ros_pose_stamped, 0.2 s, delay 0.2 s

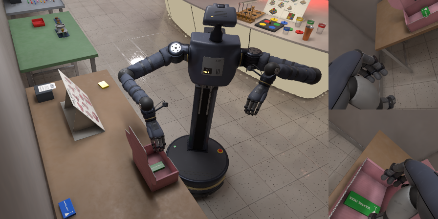R 575 -262 981, 1 0 -100, 81 58 0, 67, tips 15 5 124, 21 88 126, 4 88 125, -12 89 121, -27 86 110. L 422 194 1144, 0 1 -100, -82 57 0, 40, tips 15 -20 124, 21 -75 126, 4 -75 126, -12 -75 122, -27 -77 109. Base. Camera 1567 -142 2045, -77 -7 -64, -11 99 3
right_pose: {position: {x: 0.5753, y: -0.2620, z: 0.9809}, orientation: {x: 0.457, y: 0.889, z: 0.000, w: 0.004}}
right_gripper: {position: 0.0674}
right_thumb: {thumb_x: 0.0147, thumb_y: 0.0053, thumb_z: 0.1245}
right_index: {index_x: 0.0208, index_y: 0.0877, index_z: 0.1257}
right_middle: {middle_x: 0.0037, middle_y: 0.0878, middle_z: 0.1255}
right_ring: {ring_x: -0.0124, ring_y: 0.0885, ring_z: 0.1213}
right_little: {little_x: -0.0268, little_y: 0.0864, little_z: 0.1100}
left_pose: {position: {x: 0.4221, y: 0.1936, z: 1.1437}, orientation: {x: -0.461, y: 0.887, z: 0.002, w: 0.002}}
left_gripper: {position: 0.0401}
left_thumb: {thumb_x: 0.0152, thumb_y: -0.0195, thumb_z: 0.1243}
left_index: {index_x: 0.0211, index_y: -0.0746, index_z: 0.1256}
left_middle: {middle_x: 0.0036, middle_y: -0.0747, middle_z: 0.1255}
left_ring: {ring_x: -0.0124, ring_y: -0.0745, ring_z: 0.1216}
left_little: {little_x: -0.0273, little_y: -0.0769, little_z: 0.1094}
base: {forward: 0.0000, left: 0.0000, turn_left: 0.000}

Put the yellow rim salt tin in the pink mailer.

right_pose: {position: {x: 0.5129, y: -0.2341, z: 1.0483}, orientation: {x: 0.457, y: 0.890, z: 0.000, w: 0.001}}
right_thumb: {thumb_x: 0.0148, thumb_y: 0.0046, thumb_z: 0.1244}
right_middle: {middle_x: 0.0038, middle_y: 0.0883, middle_z: 0.1254}
right_ring: {ring_x: -0.0125, ring_y: 0.0885, ring_z: 0.1221}
right_little: {little_x: -0.0278, little_y: 0.0900, little_z: 0.1084}
left_pose: {position: {x: 0.4219, y: 0.1935, z: 1.1438}, orientation: {x: -0.461, y: 0.887, z: 0.002, w: 0.002}}
left_gripper: {position: 0.0404}
left_thumb: {thumb_x: 0.0153, thumb_y: -0.0193, thumb_z: 0.1243}
left_index: {index_x: 0.0206, index_y: -0.0742, index_z: 0.1255}
left_middle: {middle_x: 0.0036, middle_y: -0.0748, middle_z: 0.1255}
left_ring: {ring_x: -0.0123, ring_y: -0.0753, ring_z: 0.1217}
left_little: {little_x: -0.0274, little_y: -0.0767, little_z: 0.1094}
